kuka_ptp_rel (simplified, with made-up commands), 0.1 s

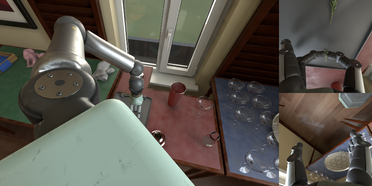R joints -11 122 0 102 -70 28 20, 424 -540 1083, 0 0 -100, 0 100 0, 126, tips 0 -75 145, 23 74 147, 0 74 147, -23 74 147. L joints 78 75 -118 114 -54 -18 -14, 345 401 767, -1 0 -100, 74 68 -1, 4, tips 0 13 128, 23 -94 137, 0 -8 131, -23 -93 137. Torso joints 766. Base. Head 52 53. Camera 99 58 1484, 37 47 -80, 79 -62 0

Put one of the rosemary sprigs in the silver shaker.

R: PTP_REL {A1 -0.09, A2 0.02, A3 0.05, A4 -0.05, A5 0.03, A6 0.02, A7 0.00}
L: PTP_REL {A1 2.19, A2 -0.71, A3 1.96, A4 1.00, A5 -4.02, A6 1.47, A7 2.55}
L: GRIP(0.0)
